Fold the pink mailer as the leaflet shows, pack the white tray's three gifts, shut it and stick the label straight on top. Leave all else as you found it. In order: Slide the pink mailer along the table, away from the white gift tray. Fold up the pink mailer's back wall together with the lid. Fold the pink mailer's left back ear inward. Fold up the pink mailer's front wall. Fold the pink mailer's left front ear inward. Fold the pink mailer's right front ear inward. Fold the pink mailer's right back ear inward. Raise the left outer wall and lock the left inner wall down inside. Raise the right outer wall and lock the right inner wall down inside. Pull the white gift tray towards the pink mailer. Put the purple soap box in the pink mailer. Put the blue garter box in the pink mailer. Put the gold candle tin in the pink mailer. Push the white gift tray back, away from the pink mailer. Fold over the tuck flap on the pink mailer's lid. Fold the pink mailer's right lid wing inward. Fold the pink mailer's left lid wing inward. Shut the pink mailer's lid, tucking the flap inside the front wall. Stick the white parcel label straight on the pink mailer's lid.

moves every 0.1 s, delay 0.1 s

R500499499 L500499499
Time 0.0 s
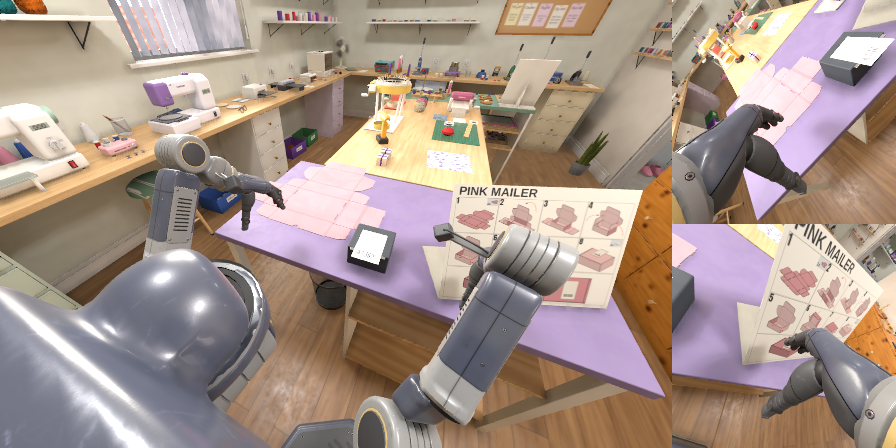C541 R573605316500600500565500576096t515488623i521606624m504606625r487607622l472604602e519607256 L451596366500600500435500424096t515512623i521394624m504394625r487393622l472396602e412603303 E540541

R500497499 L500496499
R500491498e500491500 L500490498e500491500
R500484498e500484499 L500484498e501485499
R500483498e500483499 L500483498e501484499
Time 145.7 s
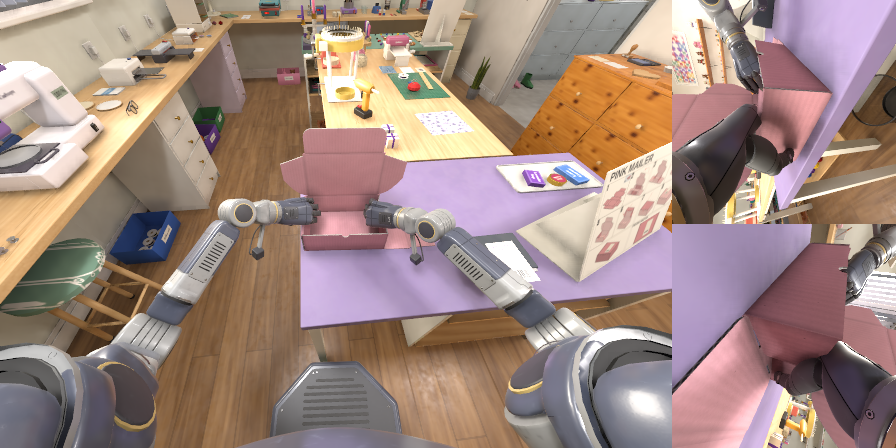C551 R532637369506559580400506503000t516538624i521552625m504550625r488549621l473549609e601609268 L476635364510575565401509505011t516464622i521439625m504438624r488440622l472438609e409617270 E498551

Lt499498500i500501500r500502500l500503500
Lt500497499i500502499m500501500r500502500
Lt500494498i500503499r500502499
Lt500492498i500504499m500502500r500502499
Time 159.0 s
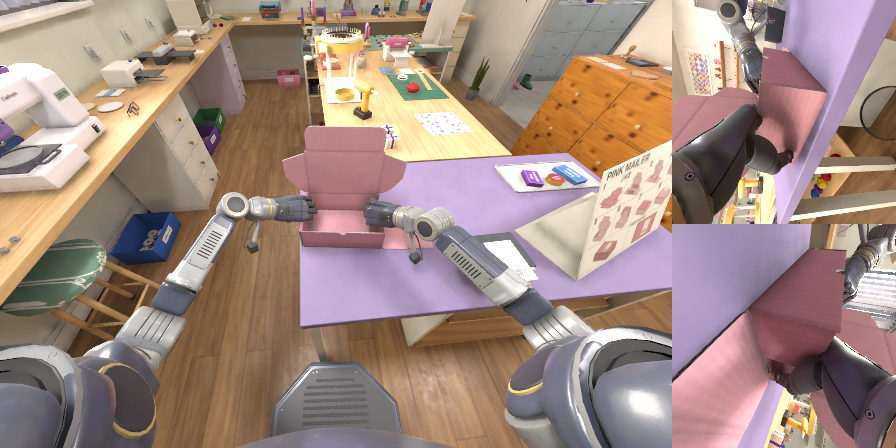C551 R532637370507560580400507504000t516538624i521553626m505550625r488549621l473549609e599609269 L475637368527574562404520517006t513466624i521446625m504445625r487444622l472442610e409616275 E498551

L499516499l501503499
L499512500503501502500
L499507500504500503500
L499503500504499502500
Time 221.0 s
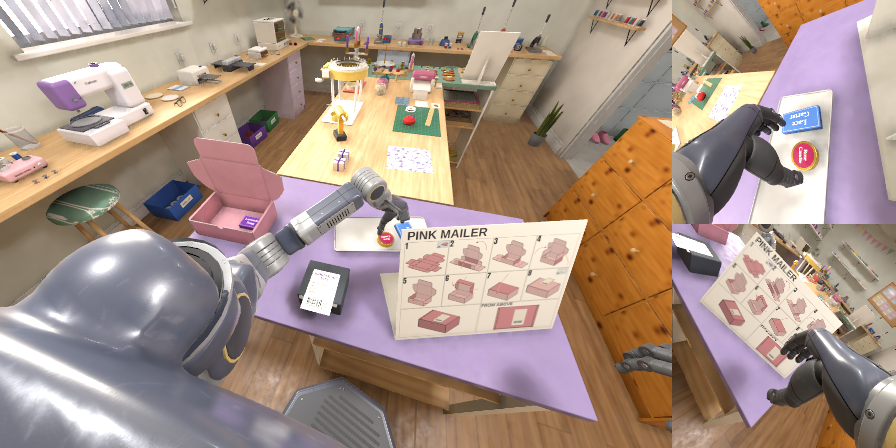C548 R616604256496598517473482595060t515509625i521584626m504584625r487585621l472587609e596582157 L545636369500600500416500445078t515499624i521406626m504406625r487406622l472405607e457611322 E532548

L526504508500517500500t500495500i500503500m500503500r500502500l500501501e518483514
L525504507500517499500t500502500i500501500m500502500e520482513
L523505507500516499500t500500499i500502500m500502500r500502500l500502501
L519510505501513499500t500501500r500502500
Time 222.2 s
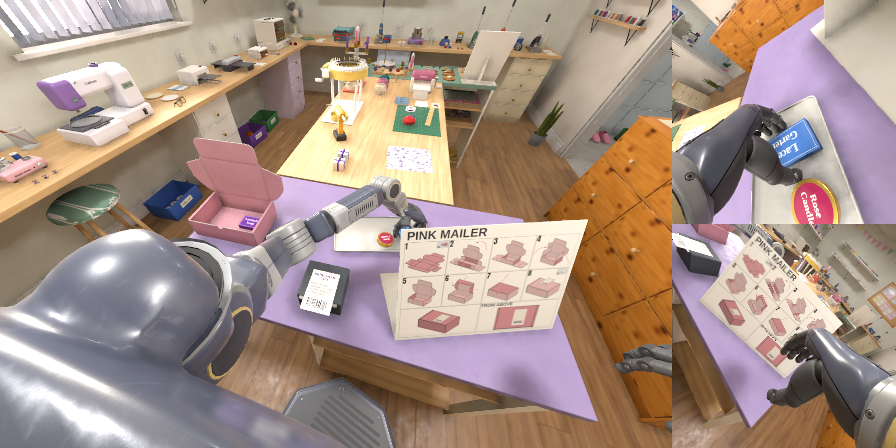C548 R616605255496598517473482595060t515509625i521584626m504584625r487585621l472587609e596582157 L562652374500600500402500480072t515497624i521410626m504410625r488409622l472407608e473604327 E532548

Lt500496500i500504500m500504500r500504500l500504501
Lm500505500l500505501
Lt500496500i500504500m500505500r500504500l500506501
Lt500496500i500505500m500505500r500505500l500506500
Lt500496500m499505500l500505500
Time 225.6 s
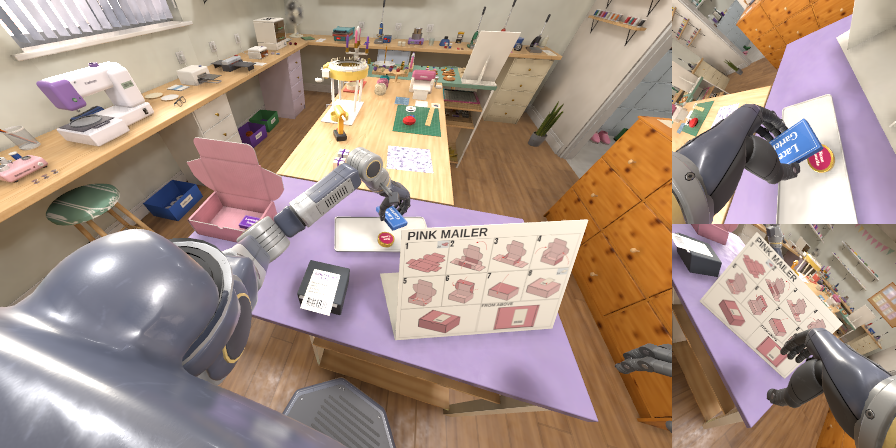C548 R616604256496598517473482595060t515509625i521584626m504584625r487585621l472587609e596582157 L543628374501600501408501460050t515487624i521423625m504422625r487422622l472426609e456604328 E532548

L471498499500495501500e481505493
L470499499500495500500
L470499499500495500500
L470499499500495500500
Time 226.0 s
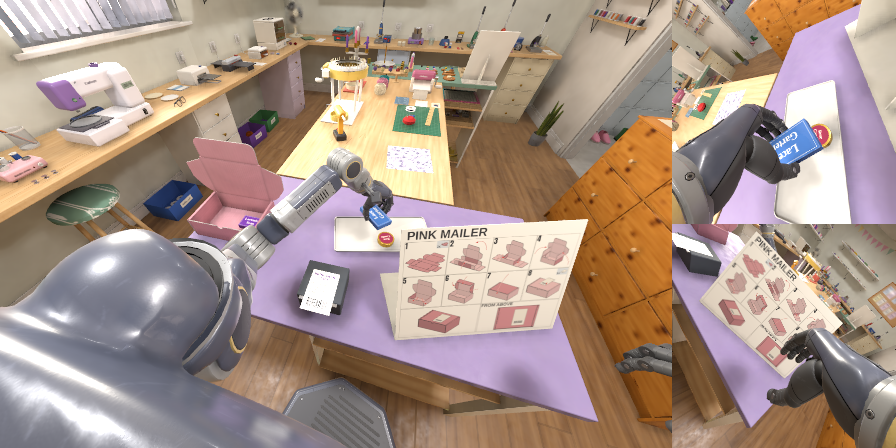C548 R616604256496598517473482595060t515509625i521584626m504584625r487585621l472587609e596582157 L530627374500600500412500453050t515487624i521423625m504422625r487422622l472426609e447608324 E532548

L470499499500495500500
L470499499500495500500
L471499499499495501500
L471499499499495501500
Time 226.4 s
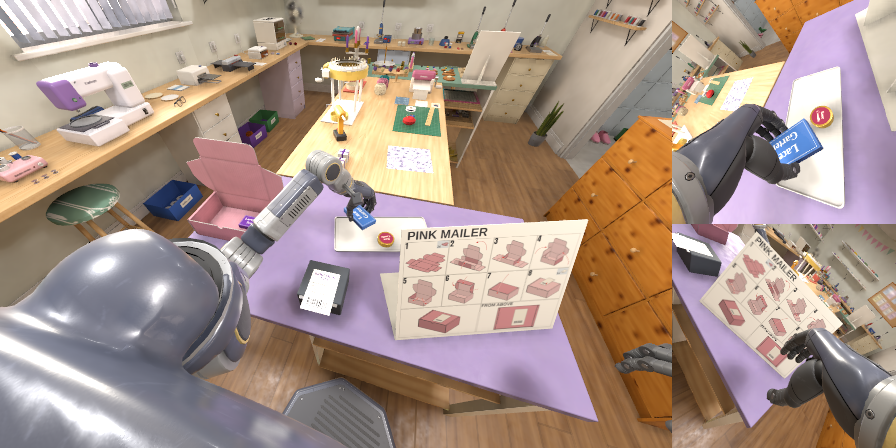C548 R616604256496598517473482595060t515509625i521584626m504584625r487585621l472587609e596582157 L517627374501600501416501446050t515487624i521423625m504422625r487422622l472426609e440612318 E532548

L470499499500495500500e485504488
L470499499500495500500
L471499498500496500500
L471499499500496500500
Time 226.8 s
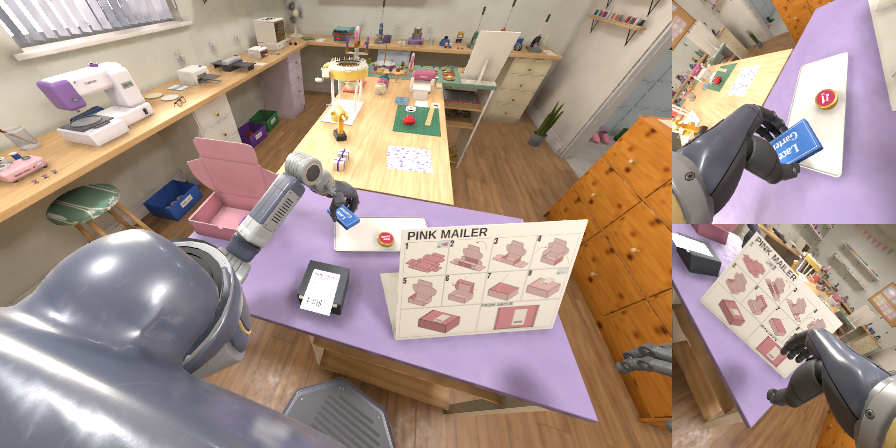C548 R616604256496598517473482595060t515509625i521584626m504584625r487585621l472587609e596582157 L504627374500600500420500440050t515487624i521423625m504422625r487422622l472426609e434614312 E532548

L470499499500495500500
L470499499500495500500
L470499499500495500500
L471499499500495500500
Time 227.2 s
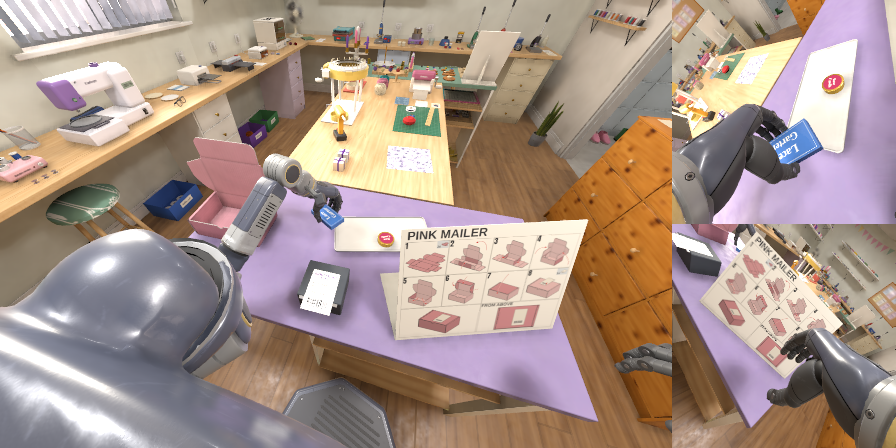C548 R616604256496598517473482595060t515509625i521584626m504584625r487585621l472587609e596582157 L491627374500600500425501434050t515487624i521423625m504422625r487422622l472426609e430616306 E532548

L471499499500495500500
L471500500500495501500
L471500501500495501500e491499491
L471499502499495500500e490499492
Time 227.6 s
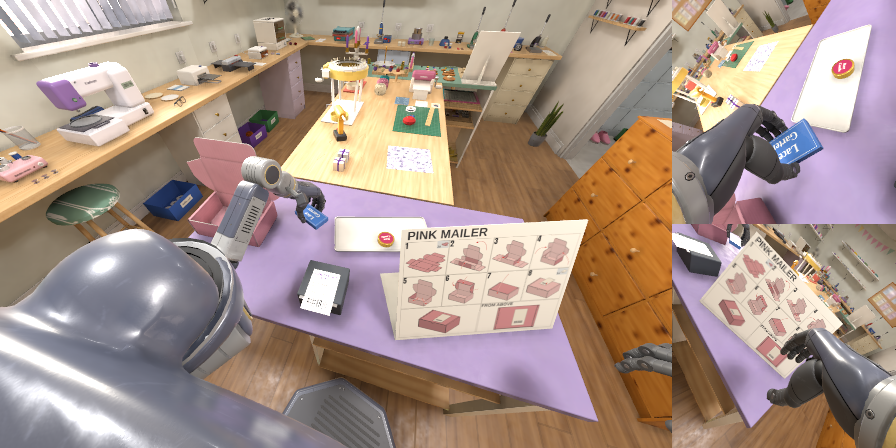C548 R616604256496598517473482595060t515509625i521584626m504584625r487585621l472587609e597582157 L477627374500600501431500428050t515487624i521423625m504422625r487422622l472426609e426618300 E532548

L469499502500494500500e492500492
L460499504500493500500
L451500507500491500500
L447501510500490500500
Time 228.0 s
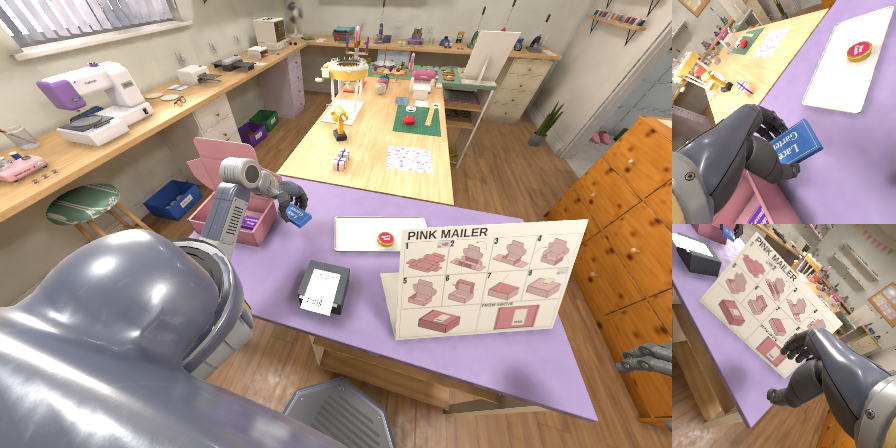C548 R616604256496598517473482595060t515509625i521584626m504584625r487585621l472587609e597582157 L464626375500600500437500422050t515487624i521423625m504422625r487422622l472426609e423618297 E532548

L447501512500490500500
L448500513500490501500e487491498
L448500514500490501500e486489500
L448501514500490500500e488489502
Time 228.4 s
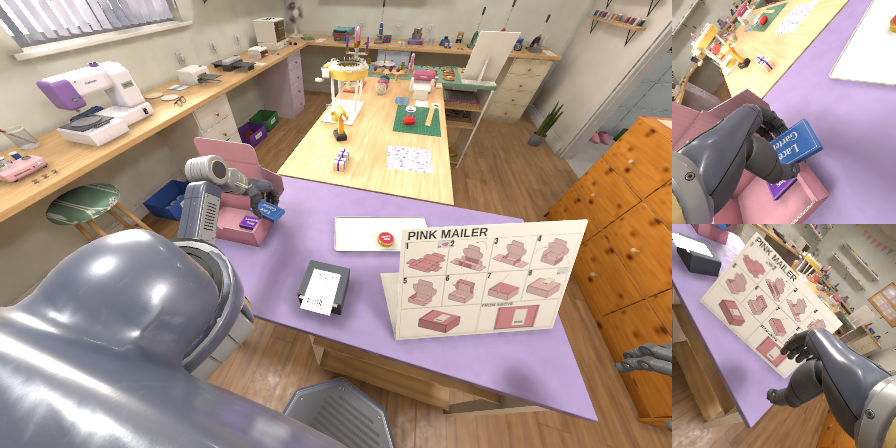C548 R616604256496598517473482595060t515509625i521584626m504584625r487585621l472587609e597582157 L441627381500600500450500413050t515487624i521423625m504422625r487422622l472426609e419616295 E532548

L448501514500490500500e489489503
L448500514501490501500e488488505
L448500513501490501500e488486506
L448500513500490500500
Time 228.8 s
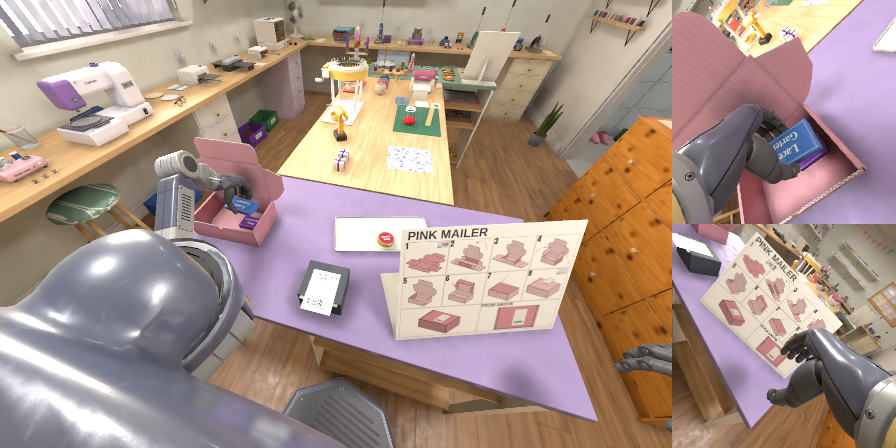C548 R616604256496598517473482595060t515509625i521584626m504584625r487585621l472587609e597582157 L418628388500600500464500407050t515487624i521423625m504422625r487422622l472426609e413611296 E532548

L452500513500491500500
L471500508501494501500
L491500502501498501500
hold
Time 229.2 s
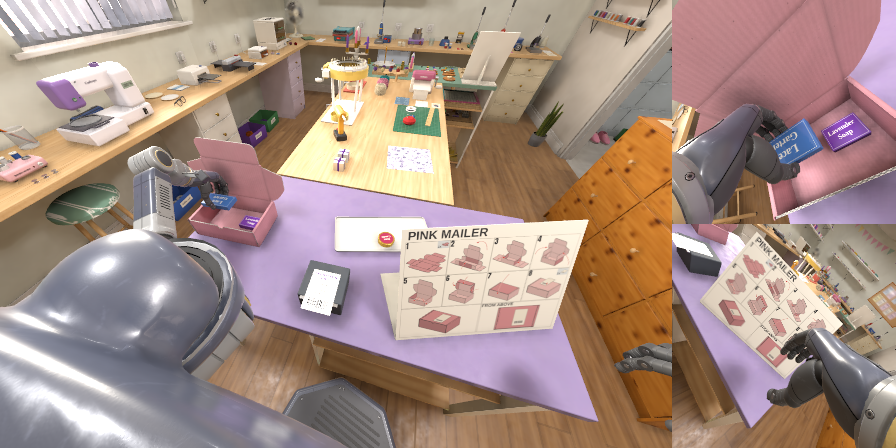C548 R616604256496598517473482595060t515509625i521584626m504584625r487585621l472587609e597582157 L399628393500600500476500403050t515487624i521423625m504422625r487422622l472426609e410604300 E532548

hold
hold
L500499499
hold
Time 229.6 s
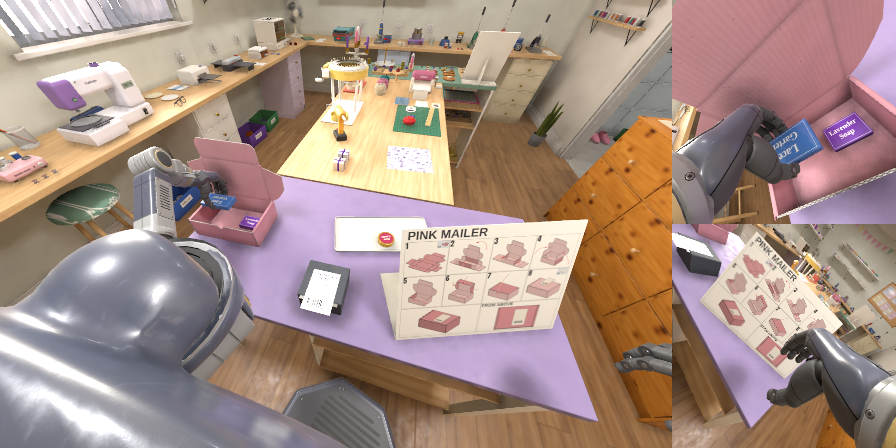C548 R616604256496598517473482595060t515509625i521584626m504584625r487585621l472587609e597582157 L399628393500600500476500403050t515487624i521423625m504422625r487422622l472426609e410605299 E532548

L501499499
hold
hold
hold
L499514499
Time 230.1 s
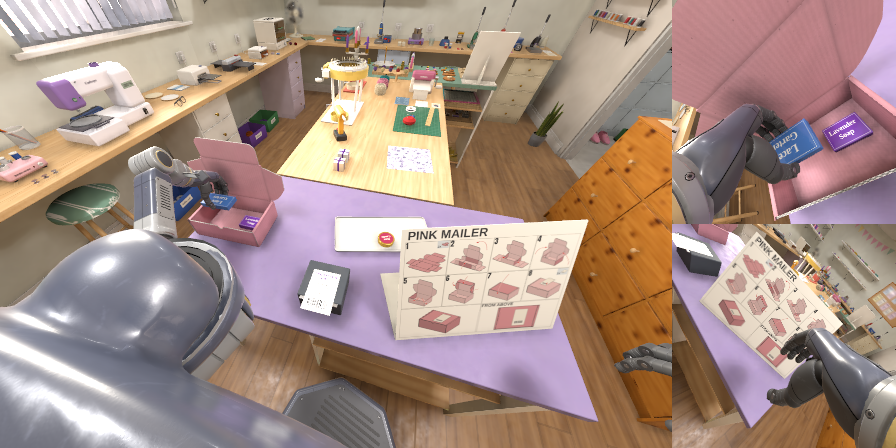C548 R616604256496598517473482595060t515509625i521584626m504584625r487585621l472587609e597582157 L399628393500600500476500403050t515487624i521423625m504422625r487422622l472426609e410605299 E532548

L499529500
L499535500
L499533501
L499528501
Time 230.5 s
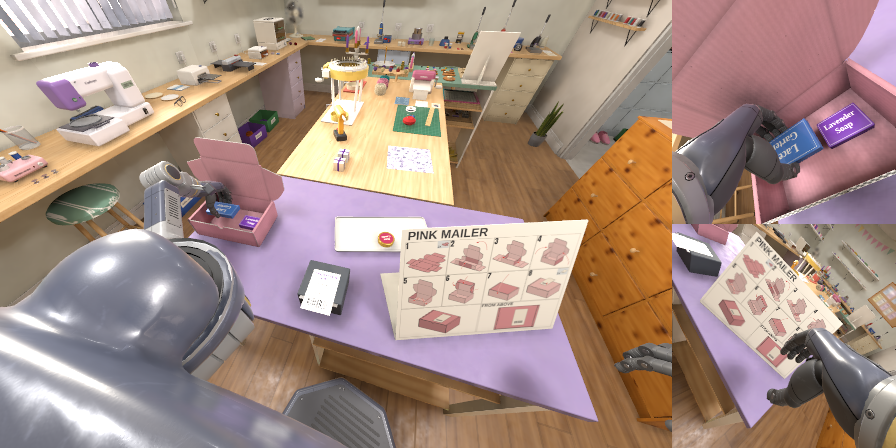C548 R616604256496598517473482595060t515509625i521584626m504584625r487585621l472587609e597582157 L399640393500600500476500403050t515487624i521423625m504422625r487422622l472426609e412608298 E532548

L500523500e503504497
L499519499
L499515498
L500508499
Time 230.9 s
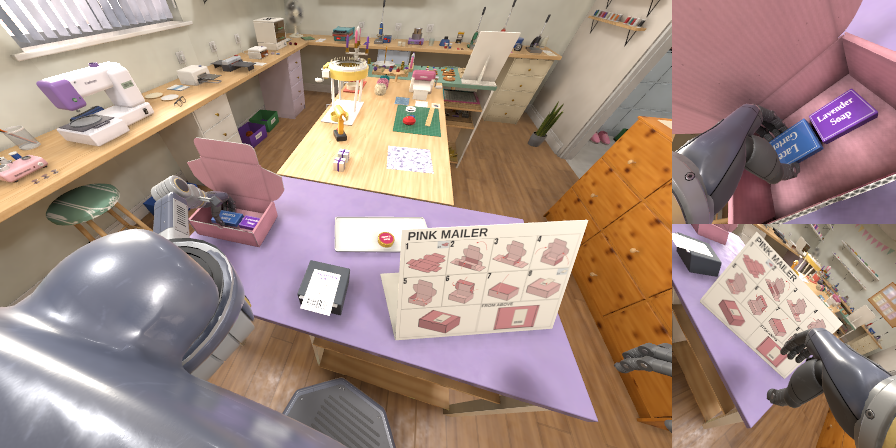C548 R616604256496598517473482595060t515509625i521584626m504584625r487585621l472587609e597582157 L398651394500600500476500403050t515487624i521423625m504422625r487422622l472426609e414611297 E532548

hold
hold
Lr501502500
Lt500490499i500505499m500503499
L500499499t500497500i500502500m500501500r500501500
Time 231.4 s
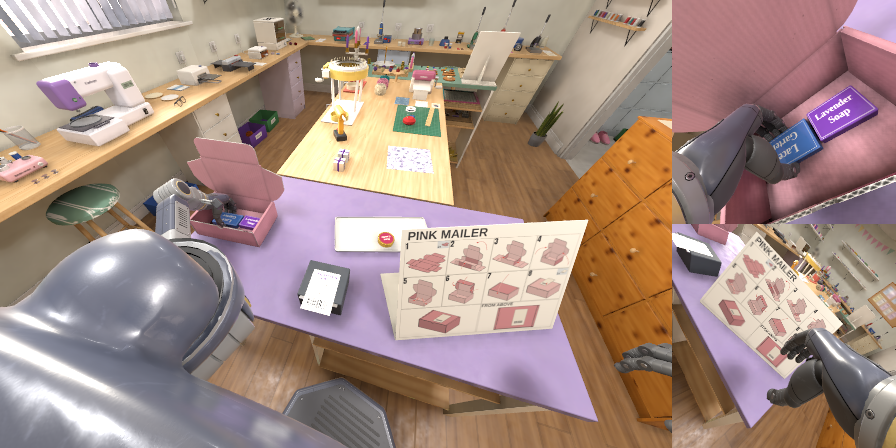C548 R616604256496598517473482595060t515509625i521584626m504584625r487585621l472587609e597582157 L399652394500600500476500403050t515487624i521423625m504422625r488422622l472426609e415611297 E532548

Lt500501500i500499500m500499500r499499500l500499500
Lt500502500i500498500m500498500r499497500l500497500
Lt500503500i500497500m500496500r500496500l500496500
Lt500504500i500496500m500496500r500495500l500495500
Lt500502500i500495500m500496500r500495500l500490500
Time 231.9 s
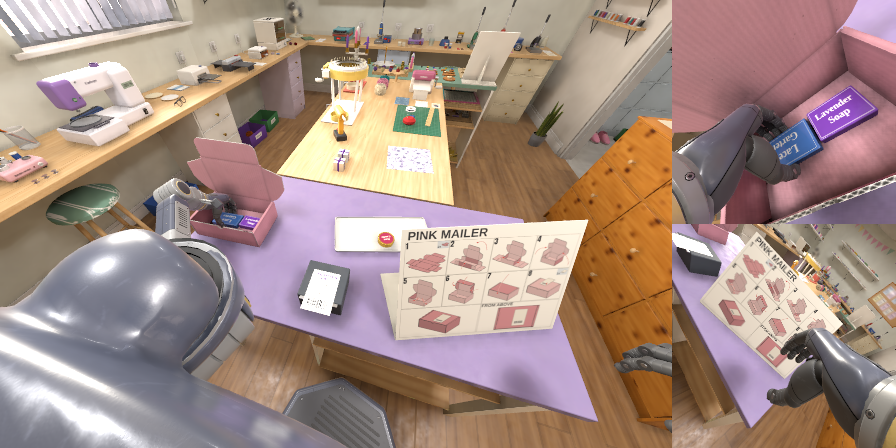C548 R616604256496598517473482595060t515509625i521584626m504584625r487585621l472587609e597582157 L399652394500600500476500403055t515490624i521420625m504420625r487420622l472424609e415611297 E532548

Lt499500500
Lt500499500
Lt500499500
Lt500499500
hold
L500499499501501499500
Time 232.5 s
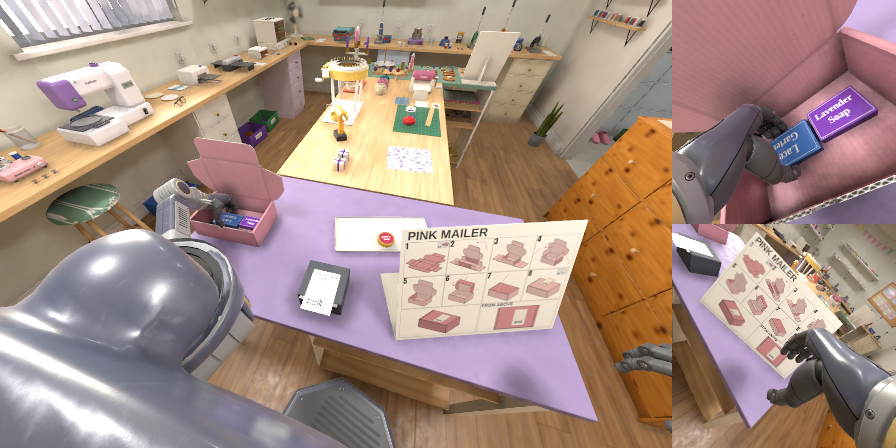C548 R616604256496598517473482595060t515509625i521584626m504584625r487585621l472587609e597582157 L399652394500600500476500403061t515491624i521415625m504416625r487415622l472414609e415611297 E532548

L500498500506501498500
L500496501511500497500i500501500r501500500l501500500
L501496502514500497500
L501496502514500497500t500497500i500503500m500502500r500503500l500502500
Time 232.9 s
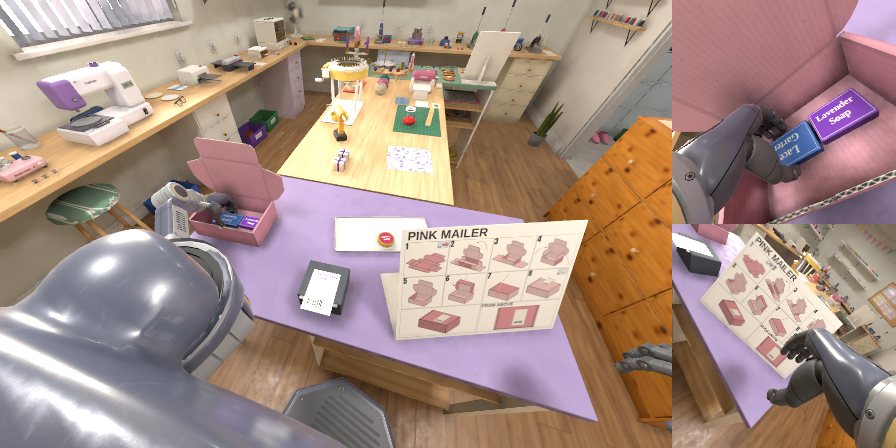C548 R616604256496598517473482595060t515509625i521584626m504584625r487585621l472587609e597582157 L399651394503600509475509404060t515491624i521415625m504416625r487415622l472414609e416614295 E532548

L501496502514500496500t500495500i500502500m500501500l500502500
L501497503514500496500t500497500i500503500m500503500l500502500
L501498504514500497500t500499500i500501500m500501500r500504500l500504500
L500496503513500497500t500495500i500503500m500502500
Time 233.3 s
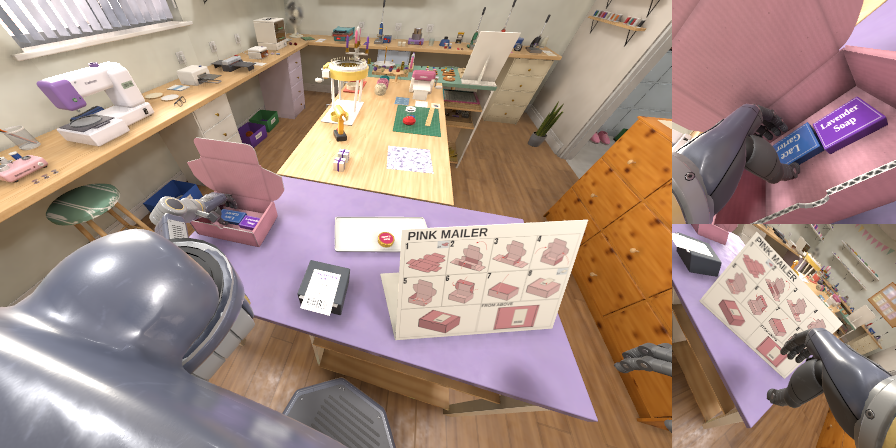C548 R616604256496598517473482595060t515509625i521584626m504584625r487585621l472587609e597582157 L400650397508595530476531408055t515488624i521418625m504418625r487418622l472416609e420619290 E532548

L499486498t500490499i500505499m500503499
L498474493499500500500t501488499i500506500m500504500
L498464492494500501500t501490499i500507500m500505500e485491500
L500460494491500502500t500506500i500498500m500500501l500499500
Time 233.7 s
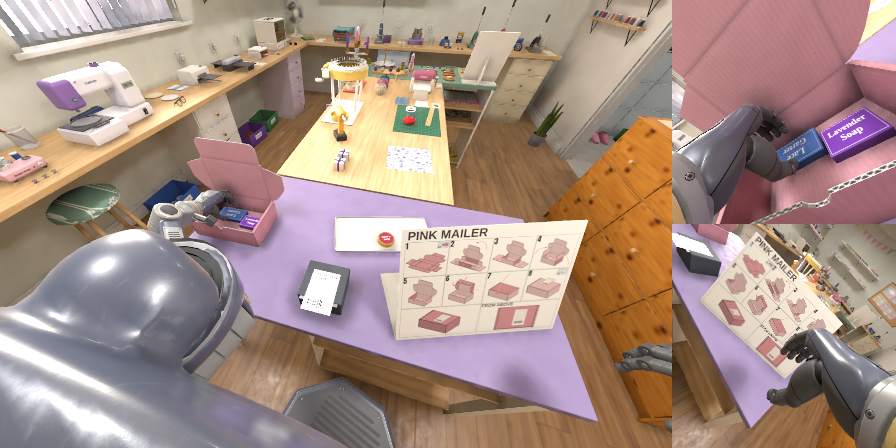C548 R616604256496598517473482595060t515509625i521584626m504584625r487585621l472587609e597582157 L399644397510591539477540411042t515479624i521423625m504421625r487421622l472419609e422621288 E532548

L509465493490501503500t499509501i500496500
L519473491491503503500m500498500
L525485490493504502500t500505500i500497500m500498499r500498500l500498500
L528494490496504501500t500503500m500498500
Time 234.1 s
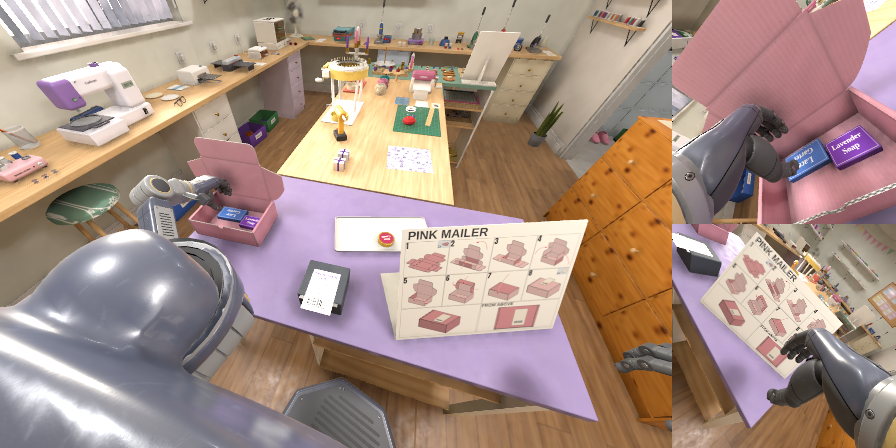C548 R616604256496598517473482595060t515509625i521584626m504584625r487585621l472587609e597582157 L403629393507596526474527407048t515484624i521422625m504421626r487421622l472419609e416616290 E532548

L528498489497504501500
L527499489497505501500t500502500i500498500m500498500r500498500l500498500
L528499490497505501500t500502500i500498500m500498500e503503497
L528499490497504501500e502503497
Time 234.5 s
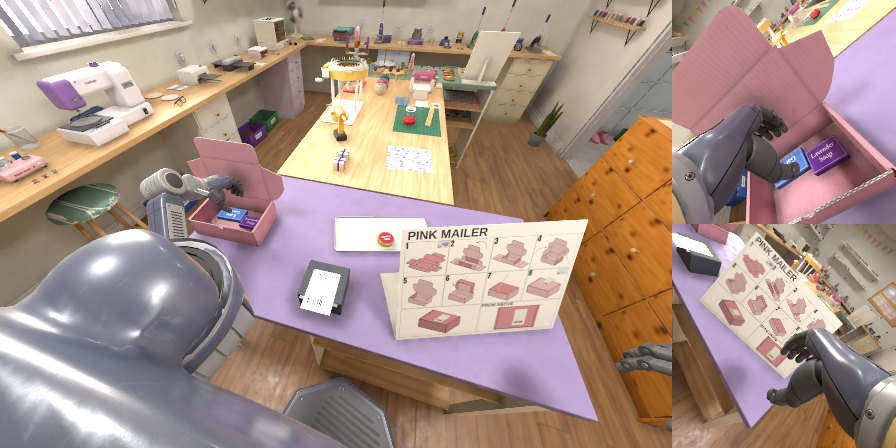C548 R616604256496598517473482595060t515509625i521584626m504584625r487585621l472587609e597582157 L415627389506598520467521408053t515487624i521420625m504419625r487419622l472416609e418618289 E532548

L527499490497504501500
L528499490496504501500t500502500i500498500m500498500r500498500l500499500
L528499490496504501500
L527499490497505501500
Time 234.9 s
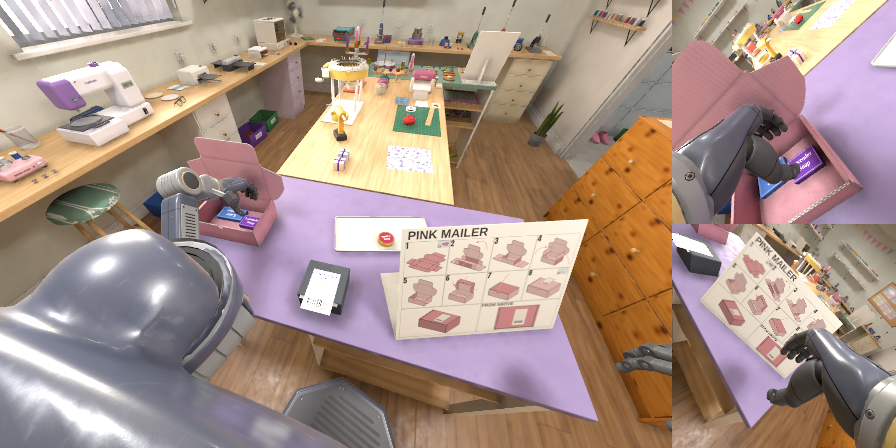C548 R616604256496598517473482595060t515509625i521584626m504584625r487585621l472587609e597582157 L428627384505599515461516409056t515489624i521418625m504417625r487417622l472415609e420619288 E532548

L527499490497505501500
L528499490497504501500t500502500i500498500m500498500r500498500l501498500
L528499490497504501500
L527499490497504501500m500499500
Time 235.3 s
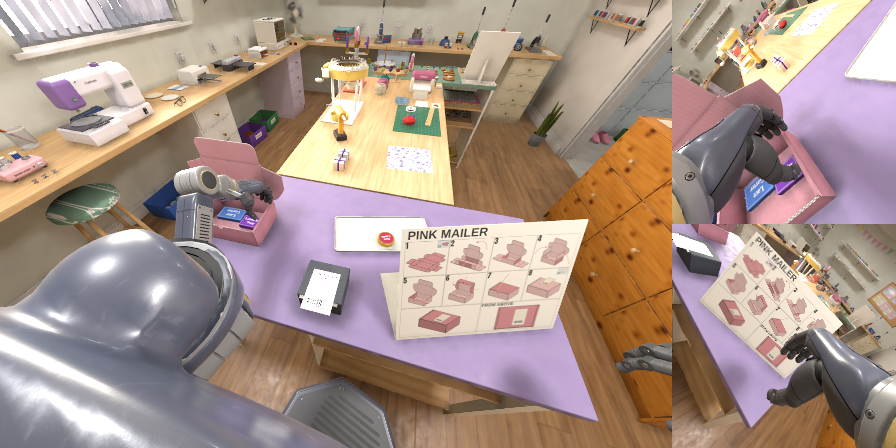C548 R616604256496598517473482595060t515509625i521584626m504584625r487585621l472587609e597582157 L440627380504599510455511411059t515490624i521416625m504416625r487416622l472413609e422621289 E532548

L527499491497504501500e501499503
L528499491497505501500t500502500i500498500m500499500r500498500l500499500
L528498492498505501500
L528499492498504501500
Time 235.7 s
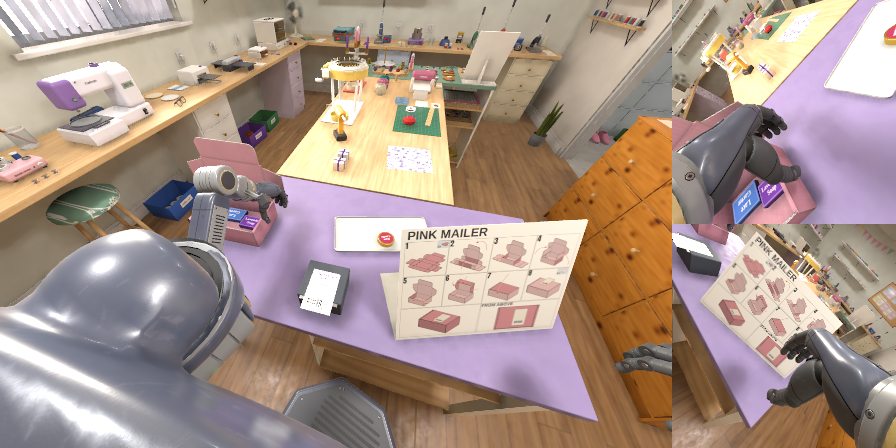C548 R616604256496598517473482595060t515509625i521584626m504584625r487585621l472587609e597582157 L454627375502600505448505415063t515492624i521414625m504414625r487413622l473411609e424621291 E532548

L528500492498504501500m500499500
L528499493498504501500t500501500i500499500m500498500r500499500l500499500
L528499495498504500500
L528499496499504500500
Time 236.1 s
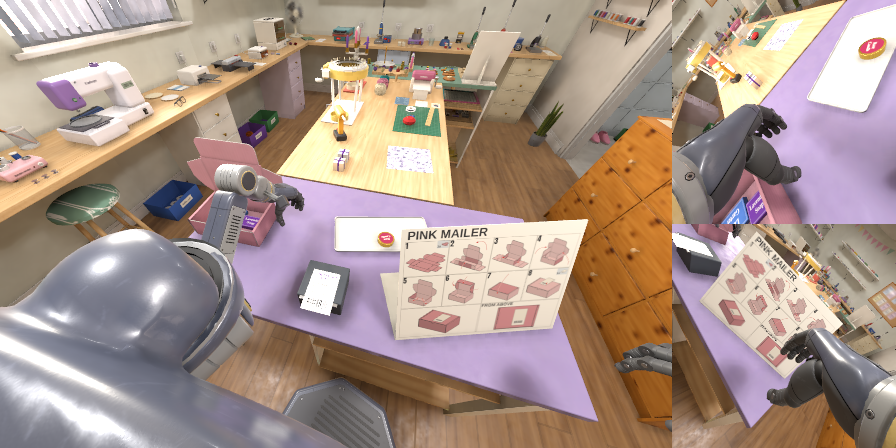C548 R616604256496598517473482595060t515509625i521584626m504584625r487585621l472587609e597582157 L465627373501600502444502417065t515493624i521413625m504413625r487413622l473411609e426621294 E532548

L528500496499504500500
L528500496499505500500t500502500i500498500m500499500r500498500l500498499e503496510
L529500497500505500500e503496511
L529500498500504500500i500499500m500499500
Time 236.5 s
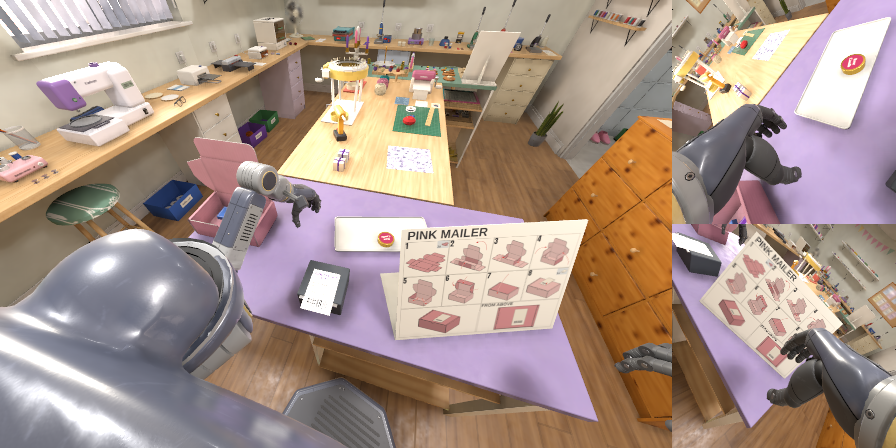C548 R616605256496598517473482595060t515509625i521584626m504584625r487585621l472587609e596582157 L480627371500600500437500422068t515495624i521411625m504412625r487411622l473412609e428620299 E532548

L529500498500504500500
L528500498500504500500t500501500i500499500m500498500r500499500l499495498
L528500498500504500500
L529500498500504500500m500499500
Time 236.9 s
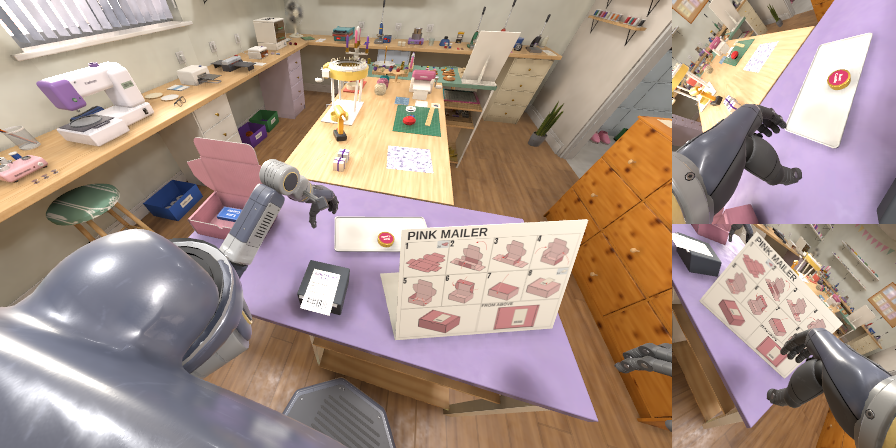C548 R616604256496598517473482595060t515509625i521584626m504584625r487585621l472587609e596582157 L491627370500600500433500426070t515495624i521411625m504411625r487410622l473412610e431619303 E532548

L529500498501504499500
L529500499501504499500t500502500i500499500m500499500r500499500l499495498
L528500499500504500500
L528500499500504500500i500499500e509492516
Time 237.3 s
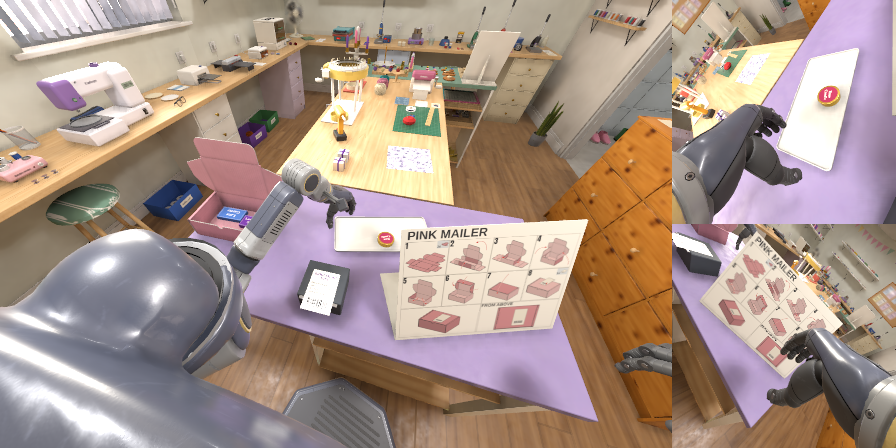C548 R616604256496598517473482595060t515509625i521584626m504584625r487585621l472587609e596582157 L504627370500600500429500430072t515496624i521410625m504410625r487409622l473411609e436617309 E532548

L529499498500504499500
L529499498500505499500t500501500i500498500m500499500r500498500
L528500498500505500500
L528500499501504500500m500499500
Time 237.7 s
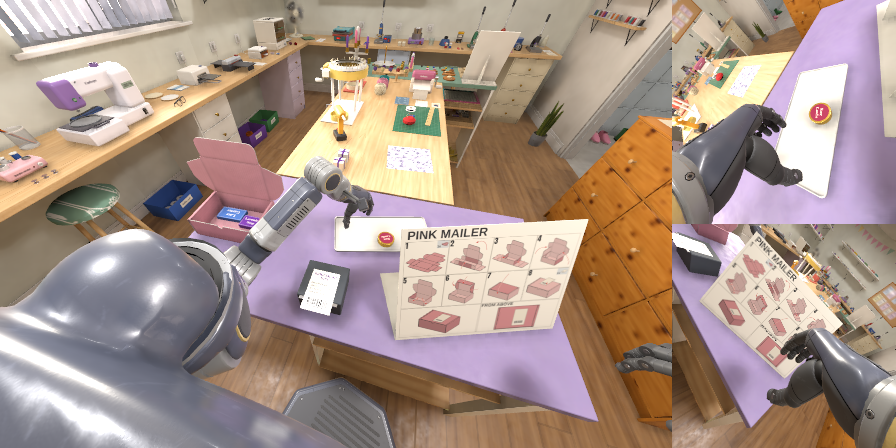C548 R616604256496598517473482595060t515509625i521584626m504584625r487585621l472587609e596582157 L517627369500600500424500435074t515498624i521409625m504409625r487408622l473410609e441614316 E532548

L529500499501504500500
L529501498500504499500t500501500m500499500l499495498
L534504498500505499500m500499500
L537509498500505500500m500499500
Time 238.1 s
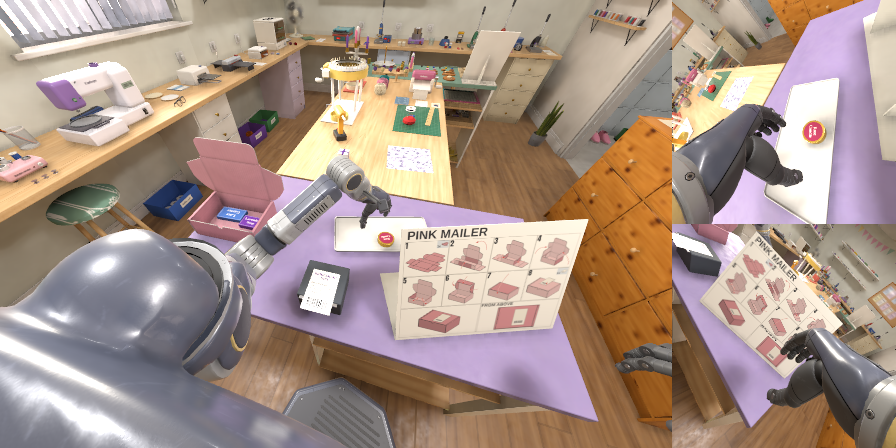C548 R616604256496598517473482595060t515509625i521584626m504584625r487585621l472587609e596582157 L531628369500600500420500440076t515498624i521407625m504408625r487407622l473410609e448611321 E532548

L526520499500504500500e513498503
L511528499
L501520499
hold
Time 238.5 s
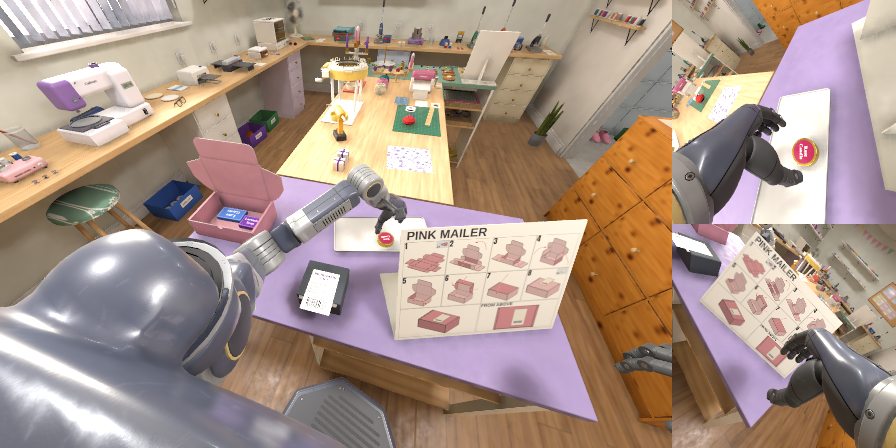C548 R616605256496598517473482595060t515509625i521584626m504584625r487585621l472587609e596582157 L542636368499600500417499445077t515499624i521407625m504407625r487407622l473408608e454611322 E532548

hold
hold
L500512499t500499500i500501500r501501500l500498499
L500523498t501495500i500503500m500502500
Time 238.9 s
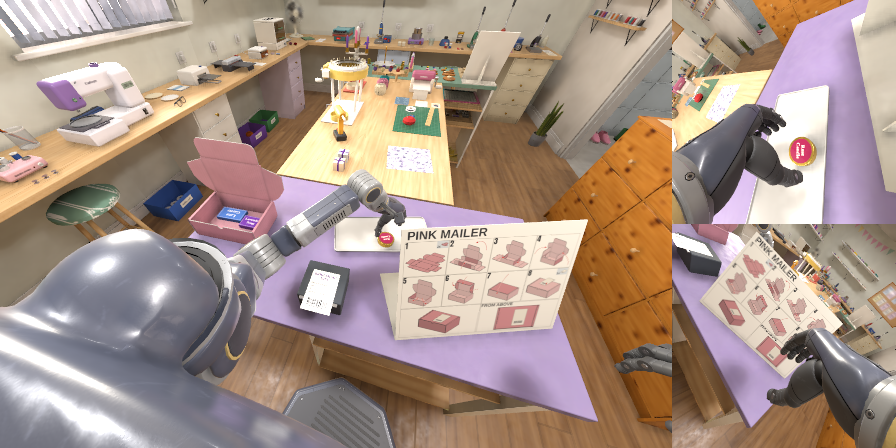C548 R616604256496598517473482595060t515509625i521584626m504584625r487585621l472587609e596582157 L542638368500600500417500445077t515499624i521407625m504407625r487407622l473408608e454612321 E532548

L500524498t501500500i500501500m500501500
L499520499t501500500m500501500l499497499
L499518499t500501500l499497499
L499516500
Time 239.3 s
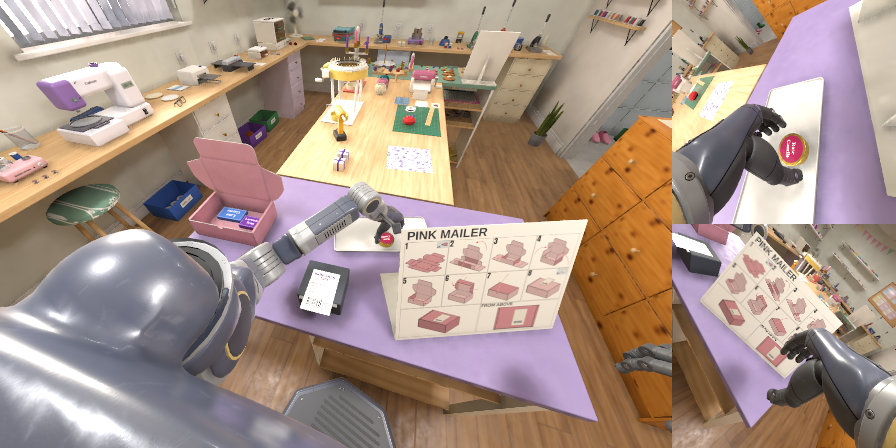C548 R616604256496598517473482595060t515509625i521584626m504584625r487585621l472587609e596582157 L542648367500600500417500445074t515497624i521409625m504408625r488408622l473409609e454615318 E532548

L499509500
hold
hold
Lt500496500i500505500m500504500r500503500l500505501
